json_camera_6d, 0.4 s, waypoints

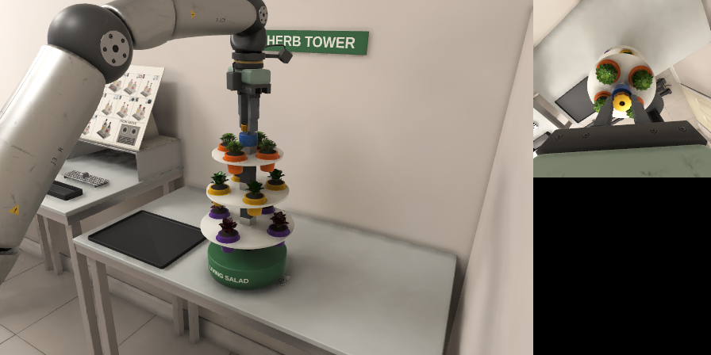R -40 -119 830, -2 93 36, 51 32 -80, 31. Base. Camera 560, 2 -94 -35
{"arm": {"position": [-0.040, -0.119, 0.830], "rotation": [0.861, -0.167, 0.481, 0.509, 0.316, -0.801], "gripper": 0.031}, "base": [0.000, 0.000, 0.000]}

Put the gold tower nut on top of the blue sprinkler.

{"arm": {"position": [-0.040, -0.116, 0.831], "rotation": [0.907, -0.135, 0.398, 0.420, 0.332, -0.845], "gripper": 0.023}, "base": [0.000, 0.000, 0.000]}
